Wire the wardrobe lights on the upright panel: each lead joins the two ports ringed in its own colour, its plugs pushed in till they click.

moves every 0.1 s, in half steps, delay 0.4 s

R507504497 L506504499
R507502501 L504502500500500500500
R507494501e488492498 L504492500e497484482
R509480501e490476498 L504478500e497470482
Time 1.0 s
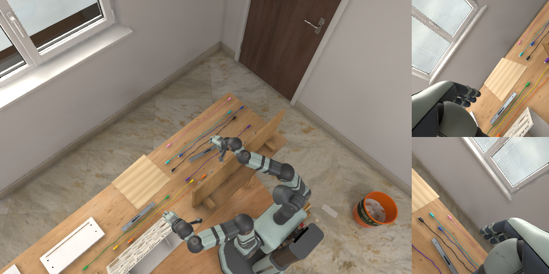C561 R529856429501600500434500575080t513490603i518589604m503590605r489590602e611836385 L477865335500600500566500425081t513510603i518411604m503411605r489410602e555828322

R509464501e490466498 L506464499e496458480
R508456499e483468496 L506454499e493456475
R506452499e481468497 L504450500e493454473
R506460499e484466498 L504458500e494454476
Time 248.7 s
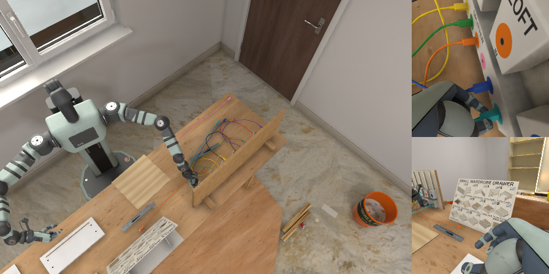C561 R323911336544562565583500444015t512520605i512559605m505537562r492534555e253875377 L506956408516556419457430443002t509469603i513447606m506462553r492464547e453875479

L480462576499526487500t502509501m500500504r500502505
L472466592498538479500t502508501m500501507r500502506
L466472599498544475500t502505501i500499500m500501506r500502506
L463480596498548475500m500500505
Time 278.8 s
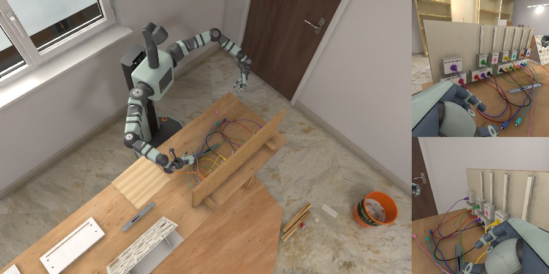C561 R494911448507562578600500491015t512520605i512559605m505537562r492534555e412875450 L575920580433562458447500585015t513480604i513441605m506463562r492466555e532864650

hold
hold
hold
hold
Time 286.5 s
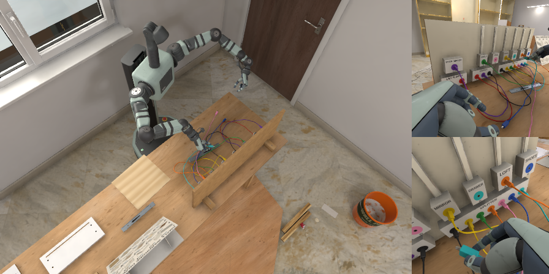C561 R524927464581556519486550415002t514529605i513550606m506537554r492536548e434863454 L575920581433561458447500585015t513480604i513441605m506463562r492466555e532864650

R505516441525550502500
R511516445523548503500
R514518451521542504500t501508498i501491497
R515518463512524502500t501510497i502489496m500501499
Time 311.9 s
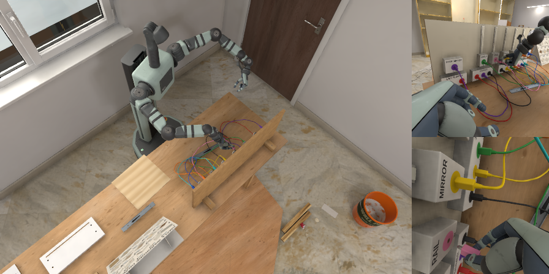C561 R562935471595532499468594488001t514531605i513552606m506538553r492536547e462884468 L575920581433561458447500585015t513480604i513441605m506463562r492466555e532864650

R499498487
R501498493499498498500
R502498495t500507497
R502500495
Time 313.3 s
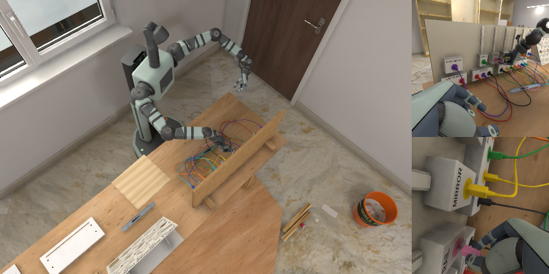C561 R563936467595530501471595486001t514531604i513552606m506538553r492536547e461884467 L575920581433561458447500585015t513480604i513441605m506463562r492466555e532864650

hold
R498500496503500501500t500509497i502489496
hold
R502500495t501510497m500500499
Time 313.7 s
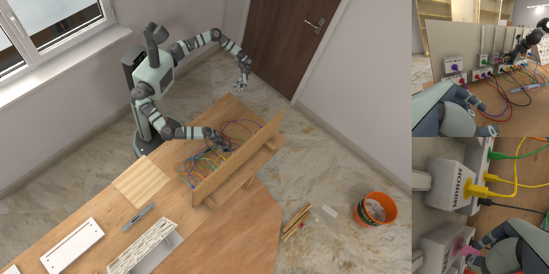C561 R563935467595530501471595486001t514531604i513552606m506538553r492536547e461884467 L575920581433561458447500585015t513480604i513441605m506463562r492466555e532864650

R503498492
R505498491t502511496i502488496
R504498489t502513495i502486495
R505498491t504515494i503484494
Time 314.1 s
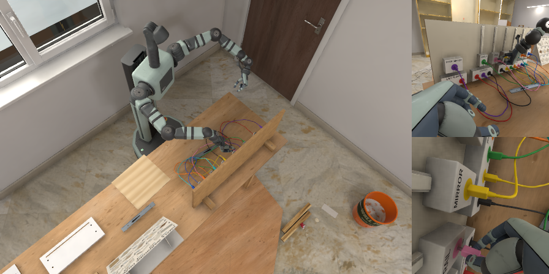C561 R564936466595530502470595487001t513531604i513551605m506538553r492536547e462884468 L575920581433561458447500585015t513480604i513441605m506463562r492466555e532864650

Rt504517494i503481493
Rt505519493i504479492
Rt504521491i504477490
Rt505524489i505474488
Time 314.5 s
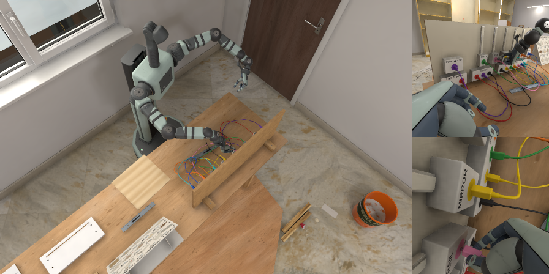C561 R564936466595531502470594487000t512532604i513551605m506538553r492536547e463883468 L575920581433561458447500584015t513480604i513441605m506463562r492466555e532864650

R504498489t506528486i506470484
R505496487t506528485i506469483
R508494483t507528485
R512492482
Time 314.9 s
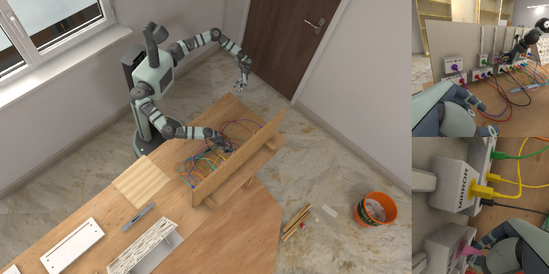C561 R564936466595531502470594487000t512533604i513551606m506538552r492536547e463883468 L575920581433561458447500585015t513480604i513441605m506463562r492466555e532864650

R514492483
R513492486
R509490485499502498500t506527485
hold
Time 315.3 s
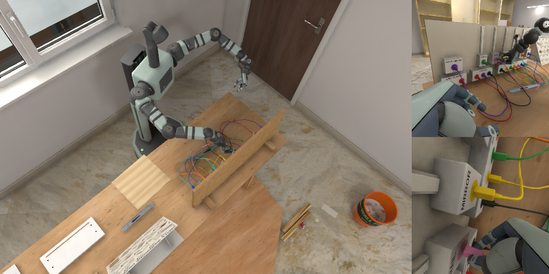C561 R565935464595531503470594487000t511533604i513552606m506538552r492536547e464883469 L575920581433561457447501584015t513480604i513441605m506463562r492466555e532864650

hold
hold
hold
R504494494t506521490i505473488
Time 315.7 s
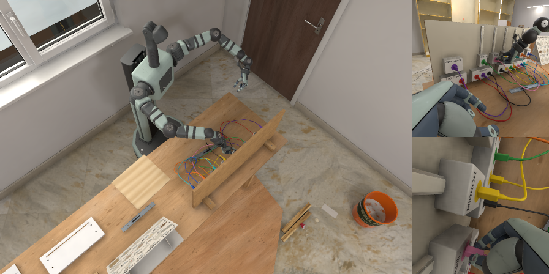C561 R566935464595532503469594487000t509535603i513553606m506538552r492536547e465882470 L575920581433561457447501585015t513480604i513441605m506463562r492466555e532865650

R501496497t503508497i502489497
R499498498t500499500i500500499
R496496500i500501500
R488492498t500499500e493506494
R478484499t500499500i500499500e484508487
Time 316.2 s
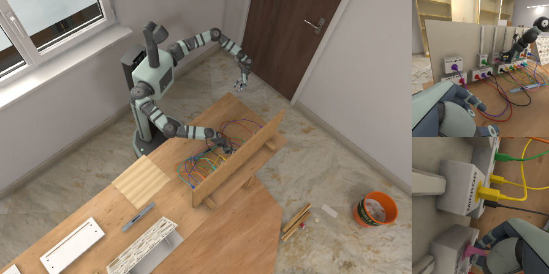C561 R566935464595532502469594487000t509535603i513554606m506538552r492536547e465882470 L575920581433561458447500585015t513480604i513441605m506463562r492466555e532864650

R462476497499498498500t500497500i500500499e470502476
R446466495497496499500t501491501i500503499m500499502r500499502e455492465
R423460494492492497500t502489501m500499506r500499504
R405454493488488497500t503490501i500503500m500499507r500499504
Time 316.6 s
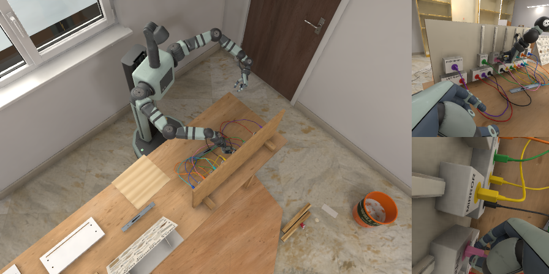C561 R564934464595531502469594487001t509534603i512558606m506538552r492536547e462883468 L575920581433561458447500585015t513480604i513441605m506463562r492466555e532864650

R393454489485484496500i500499500m500499506r500499505
R389456491482480494500t502496501m499500504r500499504
R387462494481478495500r500499504
R387464494481478495500
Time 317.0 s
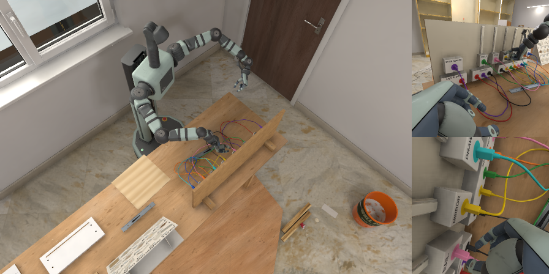C561 R550926463596529505472594480012t511524604i512560605m506536557r492535551e448881458 L575920581433561458447500585015t513480604i513441605m506463562r492466555e532864650

R385468495481478495500m500500502
R383472496480478493500
R382480494480476493500
R382488494478474494500
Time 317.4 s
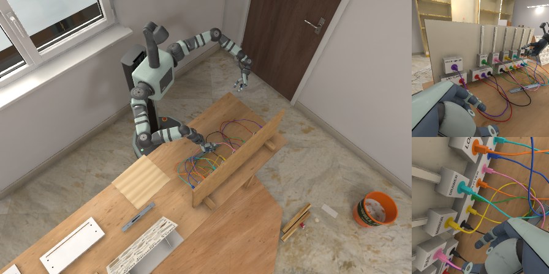C561 R527918461595527515480591464015t512520605i512559605m505536561r492534555e424878451 L575920581433561458447500585015t513480604i513441605m506463562r492466555e532864650

R391502494478474494500
R402514494477476492500
R429524496482482494500
R455528497488486497500
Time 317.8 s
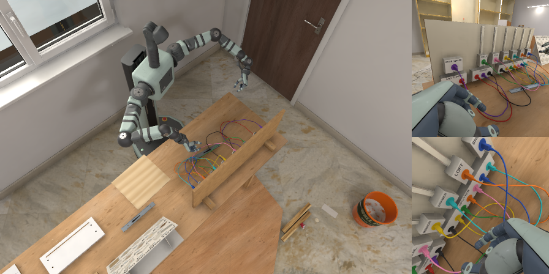C561 R502913461593526527491585448015t512520605i512559605m505536562r492534556e396875453 L575920581433561458447500585015t513480604i513441605m506463562r492466555e532864650

R480520498493492499500
hold
hold
hold
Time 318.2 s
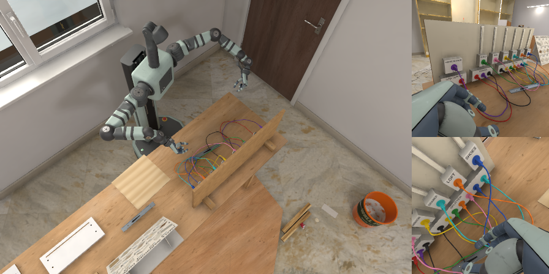C561 R487917460589527536502578437015t512520605i512559605m505536562r492534556e377874461 L575920581433561458447500584015t513480604i513441605m506463562r492466555e532865650

hold
hold
R501500502
hold
hold
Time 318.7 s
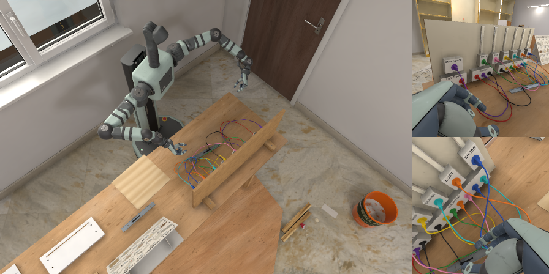C561 R486918460589527537503577436015t512520605i512559605m505536562r492534556e376873462 L575920581433561458447500585015t513480604i513441605m506463562r492466555e532864650

hold
hold
hold
R499498503
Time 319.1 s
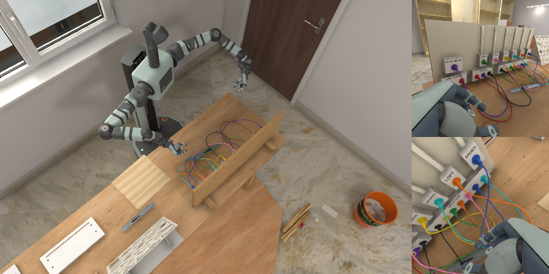C561 R486919460589527537503577436015t512520605i512559605m505536562r492534556e376873461 L575920581433561458447500585015t513480604i513441605m506463562r492466555e532865650

hold
hold
hold
hold
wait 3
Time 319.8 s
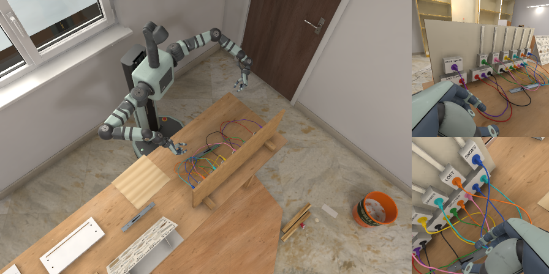C561 R486918460589527537503577436015t512520605i512559605m505536562r492534556e376873461 L575920580433561458447500585015t513480604i513441605m506463562r492466555e532865650

hold
hold
hold
hold
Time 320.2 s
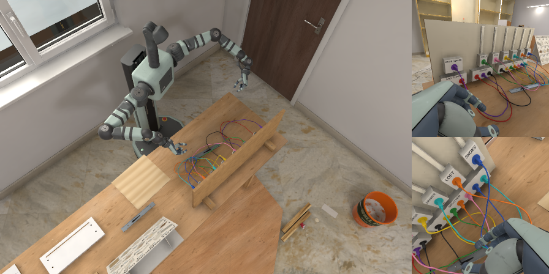C561 R486918460589527537503577436015t512520605i512559605m505536562r492534556e376873461 L575920580433561458447500585015t513480604i513441605m506463562r492466555e532865650

hold
hold
hold
hold
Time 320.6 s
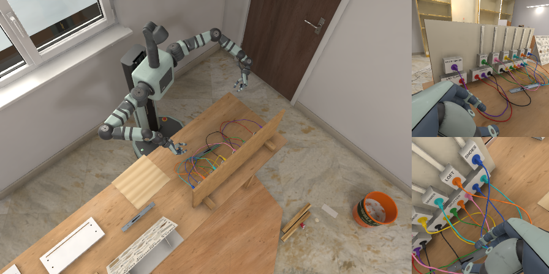C561 R486918460589527537503577436015t512520605i512559605m505536562r492534556e376873461 L575920580433561458447500585015t513480604i513441605m506463562r492466555e532865650

done
